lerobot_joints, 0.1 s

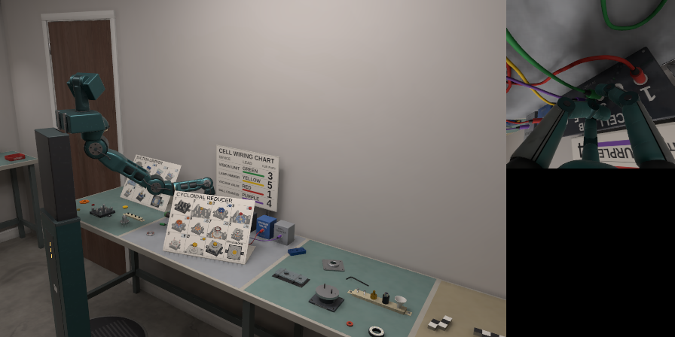R joints 26 46 50 -23 -83 -47, 649 -298 912, 61 -12 -78, 71 53 47, 18, tips 0 22 125, 15 9 155, -11 6 152. Torso joints 715. Base. Camera -640 -1905 1805, 65 71 -28, 74 -67 3
{"j1.pos": 25.8, "j2.pos": 45.8, "j3.pos": 49.5, "j4.pos": -22.9, "j5.pos": -83.4, "j6.pos": -46.7, "grip.pos": 12, "thumb_x.pos": 0.0, "thumb_y.pos": 22.0, "thumb_z.pos": 124.7, "index_x.pos": 15.2, "index_y.pos": 8.8, "index_z.pos": 155.5, "middle_x.pos": -11.1, "middle_y.pos": 6.4, "middle_z.pos": 152.5, "t1.pos": 714.8, "forward.pos": 0.0, "left.pos": 0.0, "turn_left.pos": 0.0}

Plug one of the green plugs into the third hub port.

{"j1.pos": 25.8, "j2.pos": 45.8, "j3.pos": 49.5, "j4.pos": -22.9, "j5.pos": -83.3, "j6.pos": -46.7, "grip.pos": 21, "thumb_x.pos": 0.0, "thumb_y.pos": 21.6, "thumb_z.pos": 124.5, "index_x.pos": 23.1, "index_y.pos": 13.2, "index_z.pos": 155.7, "middle_x.pos": -20.3, "middle_y.pos": 11.5, "middle_z.pos": 152.2, "t1.pos": 714.8, "forward.pos": 0.0, "left.pos": 0.0, "turn_left.pos": 0.0}
